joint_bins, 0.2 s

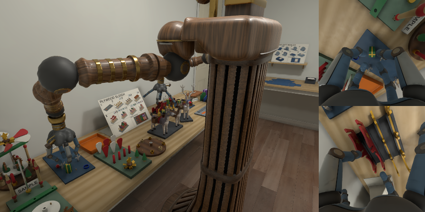R joints 64 84 -107 99 76 -67 -77, 693 -413 116, 13 1 -99, -43 90 -5, 86, tips 0 -53 179, 146 0 157, 0 52 179, -146 0 157. L joints 78 96 -121 103 89 -58 -76, 549 571 101, 0 0 -100, 17 99 0, 44, tips 0 31 179, 32 0 179, 0 -32 179, -32 0 179. Torso joints 383. Base. Camera -368 931 711, 58 -74 -35, -79 -61 -2

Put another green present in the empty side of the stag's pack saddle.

128 128 128 128 128 128 128 113 128 128 128 128 128 128 128 128 128 128 128 128 127 123 125 125 123 130 129 56 128 128 128 128 128 128 128 128 128 128 128 128 128 128 128 128
